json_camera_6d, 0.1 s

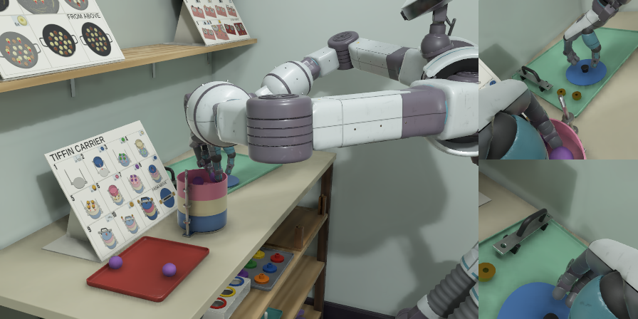R -73 32 1860, -1 96 29, -92 -12 38, 51, tips 21 22 153, 30 93 155, 6 93 155. L -73 40 1506, 25 91 33, 47 18 -86, 15, tips 22 -33 153, 23 -81 155, 9 -56 78. Base. Camera 635, 1 -96 -29
{"right": {"position": [-0.073, 0.032, 1.860], "rotation": [-0.403, 0.258, -0.878, -0.915, -0.124, 0.383], "gripper": 0.051, "thumb": [0.021, 0.022, 0.153], "index": [0.030, 0.093, 0.155], "middle": [0.006, 0.093, 0.155]}, "left": {"position": [-0.073, 0.040, 1.506], "rotation": [0.845, -0.372, 0.384, 0.471, 0.179, -0.864], "gripper": 0.015, "thumb": [0.022, -0.033, 0.153], "index": [0.023, -0.081, 0.155], "middle": [0.009, -0.056, 0.078]}, "base": [0.000, 0.000, 0.000]}

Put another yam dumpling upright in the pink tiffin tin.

{"right": {"position": [-0.073, 0.032, 1.860], "rotation": [-0.403, 0.258, -0.878, -0.915, -0.124, 0.383], "gripper": 0.050, "thumb": [0.021, 0.023, 0.153], "index": [0.030, 0.093, 0.155], "middle": [0.006, 0.093, 0.155]}, "left": {"position": [-0.073, 0.052, 1.512], "rotation": [0.844, -0.381, 0.378, 0.470, 0.187, -0.862], "gripper": 0.001, "thumb": [0.023, -0.044, 0.151], "index": [0.024, -0.071, 0.153], "middle": [0.009, -0.056, 0.078]}, "base": [0.000, 0.000, 0.000]}
